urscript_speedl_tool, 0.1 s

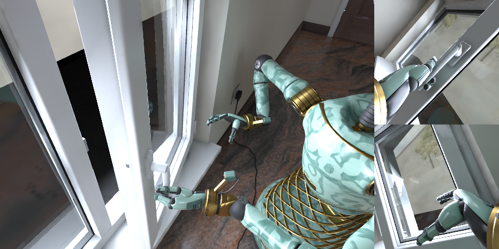R 146 612 644, -63 19 -76, -76 -38 53, 81, tips 13 -10 103, 18 89 104, 3 90 105. L -39 521 367, -70 -5 72, 71 4 70, 0, tips 53 -83 64, 19 -49 77, 4 -43 69. Camera 1065, 3 67 74, 100 -4 0

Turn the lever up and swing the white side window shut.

speedl(in_tool([0.002, -0.001, 0.003, 0.00, 0.00, 0.00]), a=5) # right
rq_move(0) # right
set_thumb([0.000, 0.000, 0.000]) # right
set_index([0.000, 0.000, 0.000]) # right
set_middle([0.000, 0.000, 0.000]) # right
speedl(in_tool([0.015, 0.025, 0.023, 0.04, 0.24, -0.39]), a=5) # left
rq_move(255) # left
set_thumb([0.000, 0.000, 0.000]) # left
set_index([-0.001, 0.012, -0.010]) # left
set_middle([0.000, 0.006, -0.014]) # left
